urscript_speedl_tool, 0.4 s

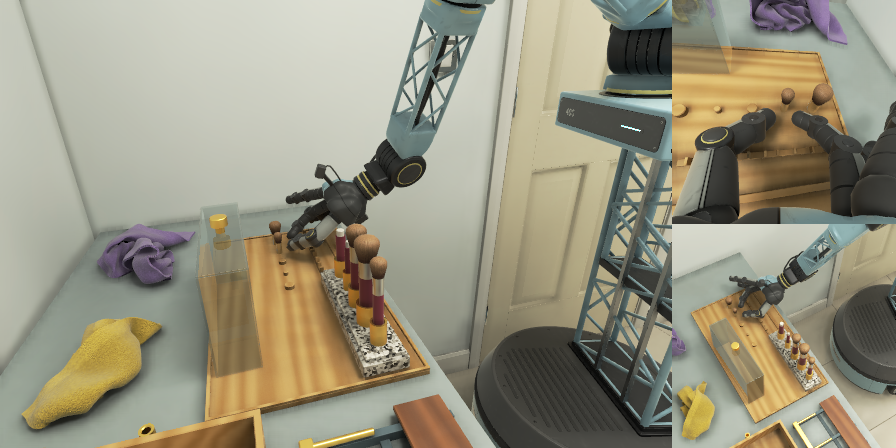R -103 370 789, -82 57 -3, -12 -11 99, 20, tips 0 -23 176, 30 125 157, 0 20 178, -30 121 160. Base. Camera 417, -2 40 92, 100 4 0

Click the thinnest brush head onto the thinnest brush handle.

speedl(in_tool([0.010, 0.002, 0.032, -0.03, -0.01, -0.04]), a=5)
rq_move(222)
set_thumb([0.000, 0.000, 0.000])
set_index([0.000, 0.000, 0.000])
set_middle([0.000, 0.000, 0.000])
set_ring([0.000, 0.000, 0.000])
set_base([0.000, 0.000, 0.000])
